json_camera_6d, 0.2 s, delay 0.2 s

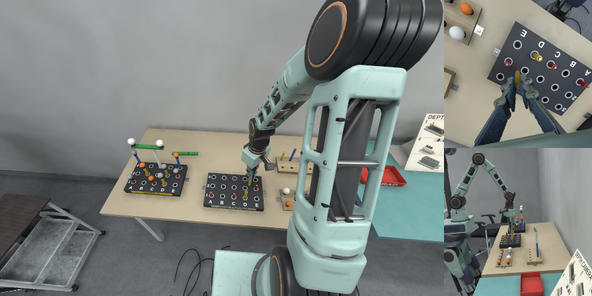R 128 123 746, 0 68 74, -76 48 -44, 10. Base. Camera 758, 0 -67 -74
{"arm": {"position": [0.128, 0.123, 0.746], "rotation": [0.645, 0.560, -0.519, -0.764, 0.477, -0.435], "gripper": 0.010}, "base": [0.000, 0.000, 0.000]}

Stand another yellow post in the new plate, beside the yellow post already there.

{"arm": {"position": [0.110, 0.137, 0.747], "rotation": [0.645, 0.562, -0.518, -0.764, 0.473, -0.439], "gripper": 0.000}, "base": [0.000, 0.000, 0.000]}
